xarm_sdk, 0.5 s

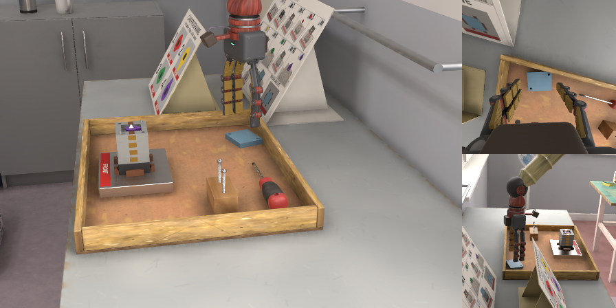R 709 362 69, 0 0 -100, 43 -90 0, 82. Base. Camera 616 -842 494, 5 92 -40, 100 -5 0
arm.set_servo_cartesian([709.2, 361.9, 69.1, -180.0, 0.0, 25.6])
arm.set_gripper_position(527)
base.move(0.0, 0.0, 0.0)

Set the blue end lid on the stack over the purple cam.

arm.set_servo_cartesian([710.0, 360.7, 42.2, -180.0, 0.0, 25.6])
base.move(0.1, 0.2, 0.0)
